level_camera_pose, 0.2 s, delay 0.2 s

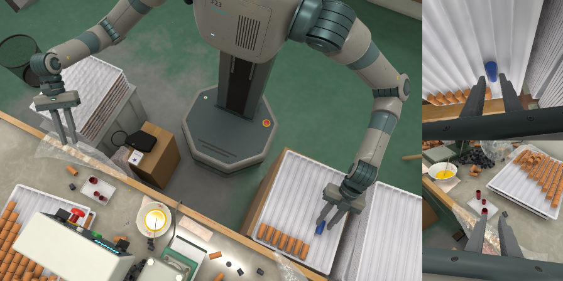R -482 967 351, 11 65 -75, -99 0 -15, 24. L 426 1128 85, -24 81 -53, 91 0 -41, 29. Base. Camera 1136, 1 94 34, 100 -1 0
R379742338511565425401500485024 L607782271476581447591500459029 B500500500

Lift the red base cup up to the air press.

L593767274469580449585500448029
